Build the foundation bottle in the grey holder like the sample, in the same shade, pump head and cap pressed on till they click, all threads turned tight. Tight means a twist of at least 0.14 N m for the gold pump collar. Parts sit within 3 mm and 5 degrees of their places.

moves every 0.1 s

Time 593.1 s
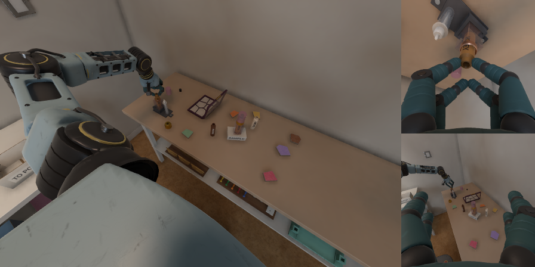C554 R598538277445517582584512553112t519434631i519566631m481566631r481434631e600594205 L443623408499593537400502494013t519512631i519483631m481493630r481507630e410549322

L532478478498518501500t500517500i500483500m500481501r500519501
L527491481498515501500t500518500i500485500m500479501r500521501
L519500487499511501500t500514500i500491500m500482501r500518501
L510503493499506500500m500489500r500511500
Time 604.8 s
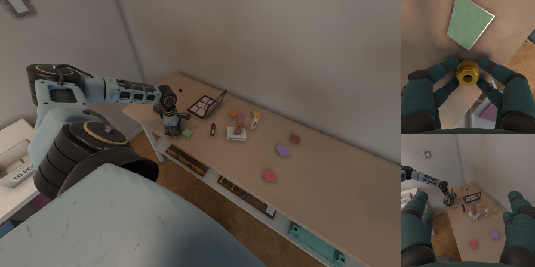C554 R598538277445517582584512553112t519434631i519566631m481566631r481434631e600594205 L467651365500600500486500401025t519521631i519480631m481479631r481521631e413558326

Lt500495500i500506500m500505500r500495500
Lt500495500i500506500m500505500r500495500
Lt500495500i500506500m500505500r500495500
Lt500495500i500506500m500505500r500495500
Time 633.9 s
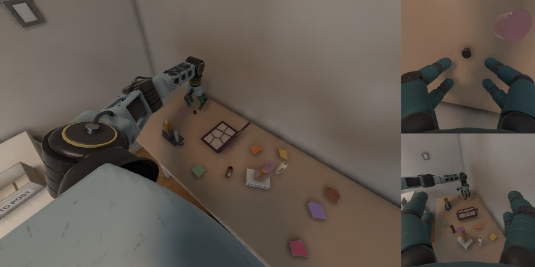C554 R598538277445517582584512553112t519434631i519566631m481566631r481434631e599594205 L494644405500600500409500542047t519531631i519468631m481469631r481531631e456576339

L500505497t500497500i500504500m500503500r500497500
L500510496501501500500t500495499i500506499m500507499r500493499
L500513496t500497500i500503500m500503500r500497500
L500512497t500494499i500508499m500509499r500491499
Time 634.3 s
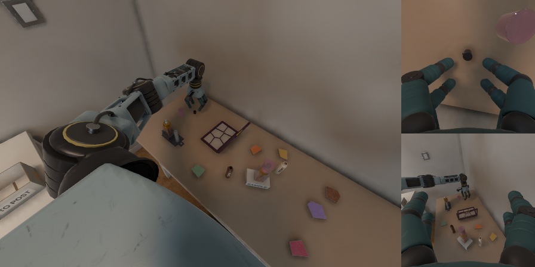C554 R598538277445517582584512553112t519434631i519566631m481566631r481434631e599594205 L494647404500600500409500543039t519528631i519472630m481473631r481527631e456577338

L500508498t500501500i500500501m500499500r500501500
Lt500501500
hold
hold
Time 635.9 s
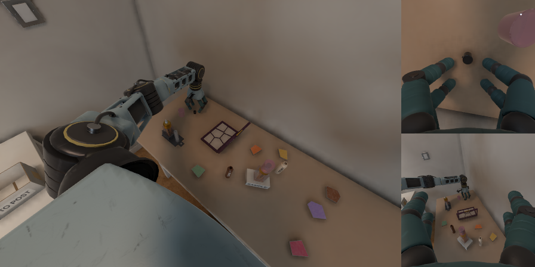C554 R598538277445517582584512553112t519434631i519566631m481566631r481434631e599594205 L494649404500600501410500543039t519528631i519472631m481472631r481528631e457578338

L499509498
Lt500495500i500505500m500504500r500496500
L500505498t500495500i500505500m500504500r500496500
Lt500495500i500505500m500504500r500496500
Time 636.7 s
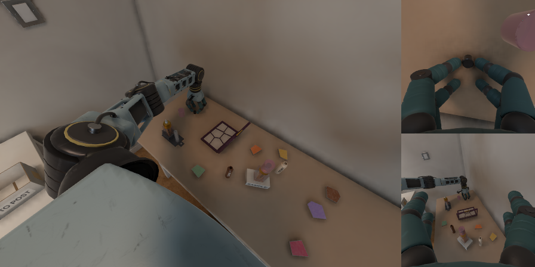C554 R598538277445517582584512553112t519434631i519566631m481566631r481434631e599594205 L494651404501600500410500543017t519516631i519483631m481481631r481519631e457579338

Lt500495500i500505500m500504500r500496500
Lt500499500i500501500m500504500r500496500
Lt500501500m500504501r500496501
Lm500504500r500496500
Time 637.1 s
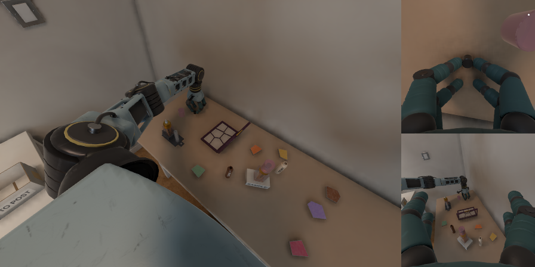C554 R598538277445517582584512553112t519434631i519566631m481566631r481434631e599594205 L494651404501600500410500543013t519514631i519484632m481484631r481516631e457579338

Lt500493497i500511496m500507497r500494497
Lt500486495i500519492m500514493r500486493
Lt500482492i500526487m500520489r500480489
hold
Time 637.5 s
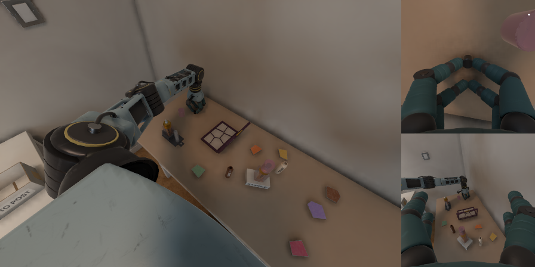C554 R598538277445517582584512553112t519434631i519566631m481566631r481434631e599594205 L494651404501600500410500543010t519513631i519486631m481493628r481507628e457579338

Li500526487m500513493r500487493
Lr500488494
Lm500512494
L499494498500499500500
L499487498500498500500
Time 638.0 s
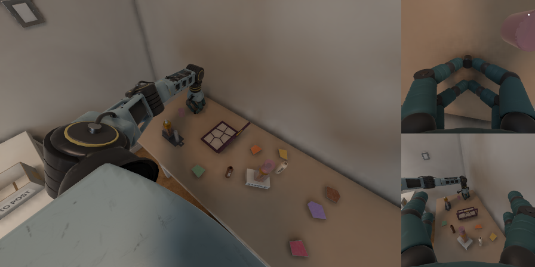C554 R598538277445517582584512553112t519434631i519566631m481566631r481434631e599594205 L494651404501600500409500543009t519512630i519486631m481495627r481506627e457579338

L496475495500496500500
L490462489500494500500
L484454481500491500500
L478452473500490500500
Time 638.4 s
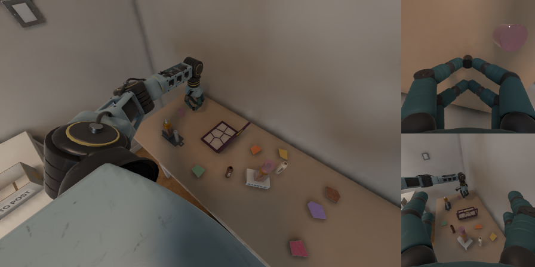C554 R597538277445517582584512553112t519434631i519566631m481566631r481434631e599594205 L491641401501600501407500537009t519512630i519486631m481495627r481506627e447576337

L473456467499489500500
L469460463499489499500e445474489
L467464460499489499500
L466468458499490500500
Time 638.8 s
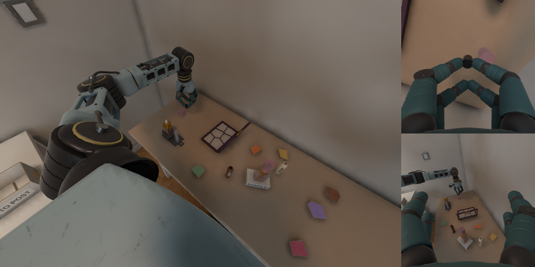C554 R598538277445517582584512554112t519434631i519566631m481566631r481434631e600594205 L483628392501600502404500526009t519512630i519486631m481495627r481506627e428569334

L465472456498490500500
L464475455498490500500
L464477455498489500500
L465481456498490500500
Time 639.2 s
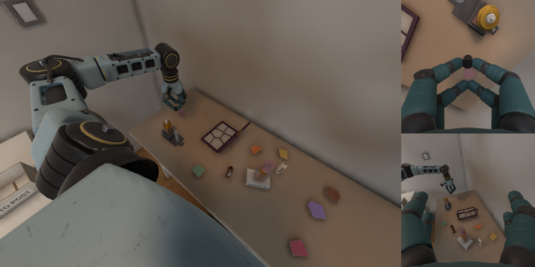C554 R598538277445517582584512554112t519434631i519566631m481566631r481434631e600594205 L470618376501600502401500513009t519512630i519486631m481495627r481506627e413553326

L470487461498491500500
L477493470499493499500
L485498481499495499500
L492500490
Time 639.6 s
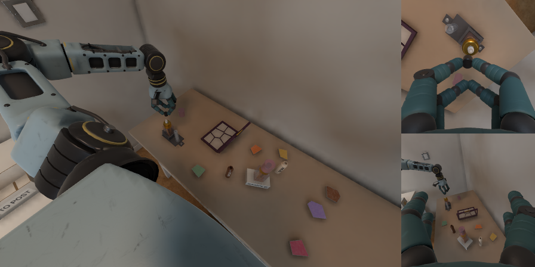C554 R598538277445517582584512553112t519434631i519566631m481566631r481434631e600594205 L462615366501600501400501505009t519512630i519486631m481495627r481506627e406538317

hold
L499499498
hold
hold
L500503500500500501500t500480490i500533480m500519488r500481488
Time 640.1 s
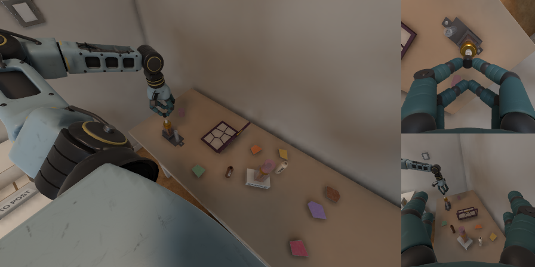C554 R598538277445517582584512553112t519434631i519566631m481566631r481434631e600594205 L461616365501600501400501504009t519512630i519486631m481495627r481506627e406537316

L500507501499500502500t500479490i500535479m500521487r500479487
L499511501t500479489i500535478
L499512500
L500511499
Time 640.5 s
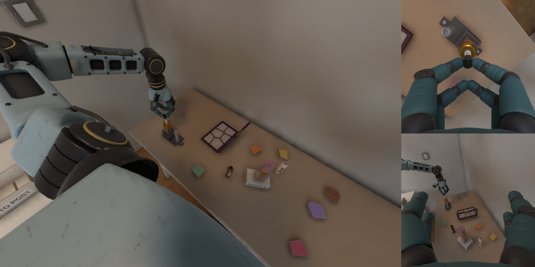C554 R598538277445517582584512553112t519434631i519566631m481566631r481434631e600594205 L461618365500600500400500504009t519512630i519487631m481495627r481505627e407539318

L500510499501501500500
L500508499
L500507499
hold
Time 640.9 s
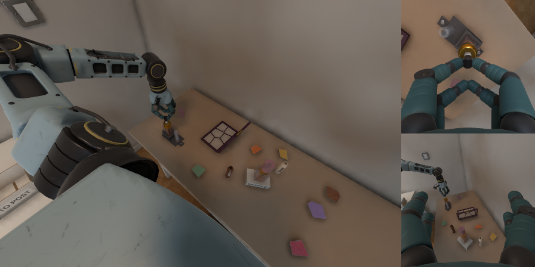C554 R598538277445517582584512553112t519434631i519566631m481566631r481434631e600594205 L461622366500600500400500504009t519512630i519487631m481495627r481505627e407540319

hold
hold
L499501499t500475486i500540471m500526481r500474481
L499502499t500465475i500549452m500537464r500463464
L499503499t500464474i500550450m500538462r500462462
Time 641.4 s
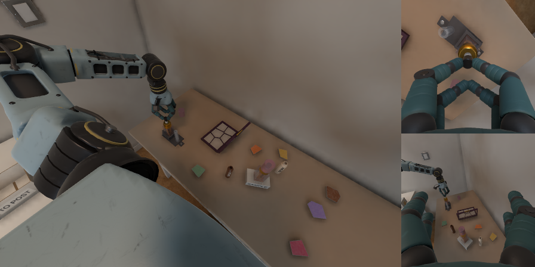C554 R598538277445517582584512553112t519434631i519566631m481566631r481434631e600594205 L461622366500600500400500504008t519511630i519487631m481495627r481505627e407540319

L499505499i500550449
L499506499i500550448m500538461
L500508500
L500509500
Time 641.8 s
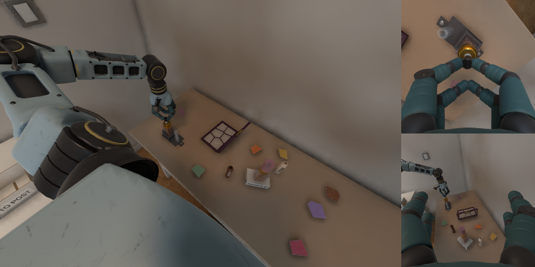C554 R598538277445517582584511553112t519434631i519566631m481566631r481434631e600594206 L461623366500600500400500504008t519511629i519487631m481496627r481505627e407541319

L500510500
L499510500
L499510499
L499511499t500464473i500550450
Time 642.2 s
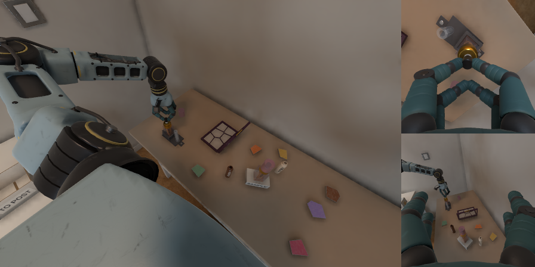C554 R598538277445517582584511553112t519434631i519566631m481566631r481434631e600594206 L461625366500600500400500504008t519511629i519487631m481496627r481505627e407542320

L499512500
L499512500
hold
hold
Lt500480489i500532481m500523484r500477484
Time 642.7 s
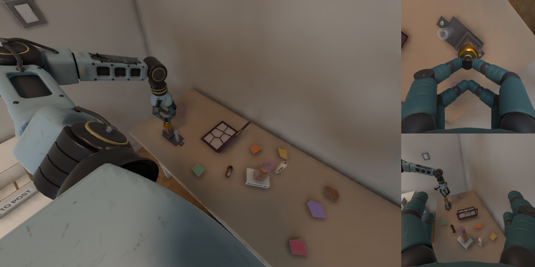C553 R598538277445517582584511553112t519434631i519566631m481566631r481434631e600594206 L461625367500600499400500504007t519511629i519487631m481496627r481505627e407542321

Lt500500501i500501500m500499500r500499500
Lt500502500i500498500m500498500r500502500
Lt500505500i500496500m500496500r500504500
Lt500511500i500490499m500489501r500512501
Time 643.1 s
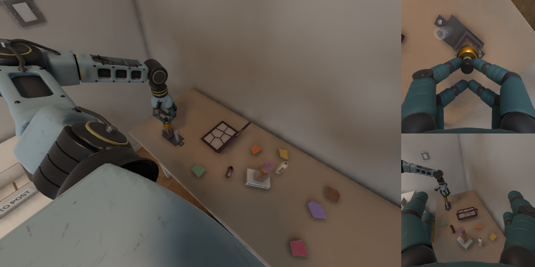C554 R598538277445517582584512553112t519434631i519566631m481566631r481434631e600594205 L461627366500600499400500504011t519512629i519485631m481493627r481507627e408543320

Lt500523501i500479500m500478503r500522503
Lt500518501i500476499m500478503r500522503
Lt500511501i500486500r500517503
Li500496500m500491501
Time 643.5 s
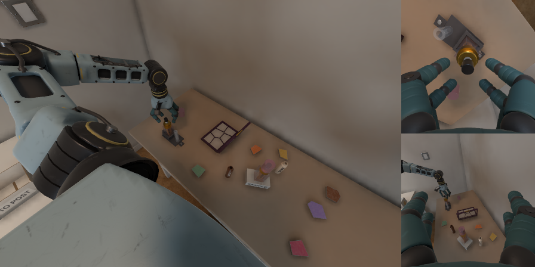C554 R598538277445517582584512553112t519434631i519566631m481566631r481434631e600594205 L461628366500600500400500504052t519533630i519464630m481472630r481528630e408542320

Li500502501m500495501r500505501
L499494499
L499486499
L502475504i500501500
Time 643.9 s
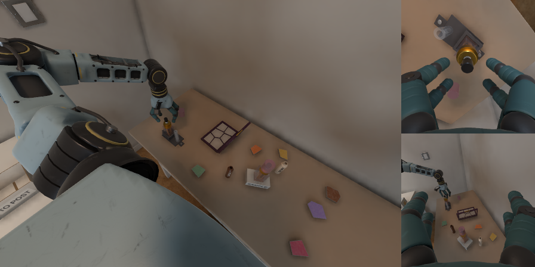C554 R598538277445517582584512553112t519434631i519566631m481566631r481434631e600594205 L461627366500600500400500504051t519533631i519466631m481468631r481532631e407542319

L506465513501500500500
L512469527502501500500
L517487542503502499500
L521508551504502499500
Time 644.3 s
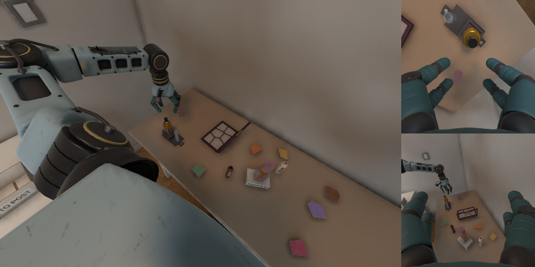C554 R598538277445517582584511553112t519434631i519566631m481566631r481434631e600594205 L464617372500600502400500505050t519533631i519467631m481467631r481532631e409546322

L522525554504502500500
L521535550505502500500
L518542543505502500500
L514541532
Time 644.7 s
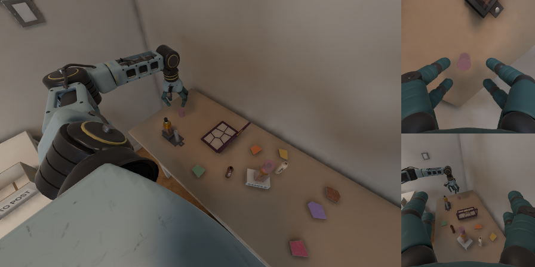C554 R598538277445517582584512553112t519434631i519566631m481566631r481434631e600594205 L471627390501600505400500508050t519533631i519467631m481467631r481532631e420564330

L508535519504501500500
L504524509
hold
hold
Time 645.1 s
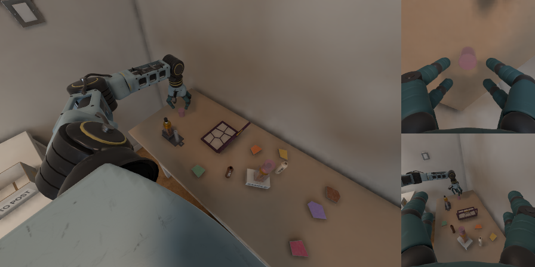C554 R598538277445517582584512553112t519434631i519566631m481566631r481434631e600594205 L473636396501600508400500509050t519533631i519467631m481467631r481532631e425570332

hold
hold
hold
L500507499t500495500i500505500m500505500r500495500
L501516498
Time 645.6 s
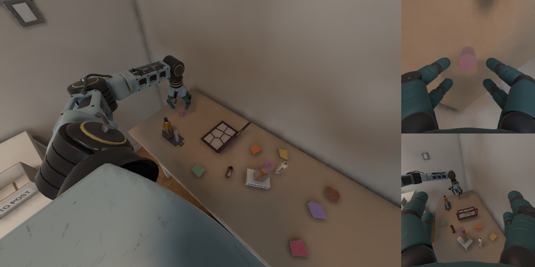C554 R598538277445517582584512553112t519434631i519566631m481566631r481434631e600594205 L473637396501600509400500509049t519533631i519467631m481468631r481532631e426570332

L501524498t500495500i500505500m500505500r500495500
L500527498t500495500i500505500m500505500r500495500e507509501
L500523498t500495500i500505500m500505500r500495500e506507501
L500515498t500495500i500505500m500505500r500495500e504504501
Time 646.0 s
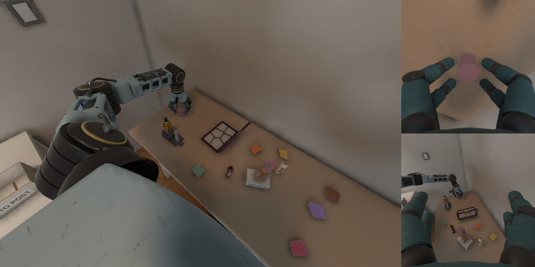C554 R598538277445517582584512553112t519434631i519566631m481566631r481434631e600594205 L474645396501600508400500509037t519526631i519473631m481474631r481526631e427573332

Lt500495500i500505500m500505500r500495500
L499502499501500500500t500495500i500505500m500505500r500495500
Lt500495500i500505500m500505500r500495500
Lt500495500i500505500m500505500r500495500
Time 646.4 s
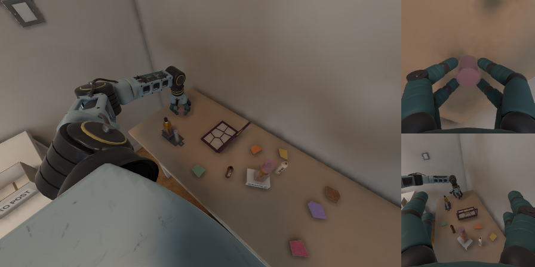C554 R598538277445517582584512553112t519434631i519566631m481566631r481434631e600594205 L474647396501600509400500509025t519520631i519478631m481479631r481521631e428573332

Lt500495500i500505500m500505500r500495500
L500499499t500495500i500505500m500505500r500495500
Lt500495500i500505500m500505500r500495500
Lt500501500i500505500m500500499r500494500
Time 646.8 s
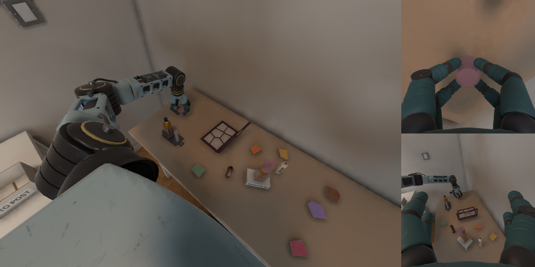C554 R598538277445517582584512553112t519434631i519566631m481566631r481434631e600594205 L474647396501600509400500509016t519516631i519483631m481483631r481516631e427573332

Lt500497499i500505498m500506498r500494498
Lt500491496i500514494m500516494r500486494
Lt500484493i500522489m500524489r500478489
Lt500484493i500523489m500524488r500477488
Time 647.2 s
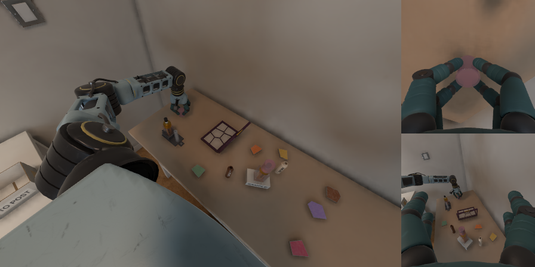C554 R598538277445517582584512553112t519434631i519566631m481566631r481434631e600594205 L474647396501600509400500509011t519513630i519486630m481485631r481514631e428573332

L500495498t499486494
L499487496t499487494
L497474490m500522489
L494461481500499500500
